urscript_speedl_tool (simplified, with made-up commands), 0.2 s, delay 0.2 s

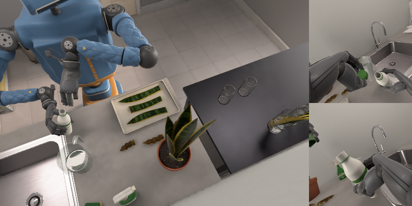R -432 865 334, 85 33 -41, -30 -33 -89, 37, tips 16 17 123, 26 69 125, 6 73 125, -15 76 121. L -372 714 392, -22 94 -26, -16 23 96, 23, tips 17 -24 124, 25 -65 125, 6 -62 124, -14 -43 56. Camera 1134, -1 89 46, 100 1 0

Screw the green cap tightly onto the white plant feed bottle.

right: speedl(in_tool([0.000, 0.000, 0.000, 0.00, 0.00, 0.00]), a=5)
right: rq_move(196)
right: set_thumb([0.000, 0.000, 0.000])
right: set_index([0.000, 0.000, 0.000])
right: set_middle([0.000, 0.000, 0.000])
right: set_ring([0.000, 0.000, 0.000])
left: speedl(in_tool([0.044, -0.009, 0.055, 0.00, 0.00, 0.00]), a=5)
left: rq_move(234)
left: set_thumb([0.000, 0.000, 0.000])
left: set_index([0.000, 0.000, 0.000])
left: set_middle([0.000, 0.000, 0.000])
left: set_ring([0.000, 0.000, 0.000])
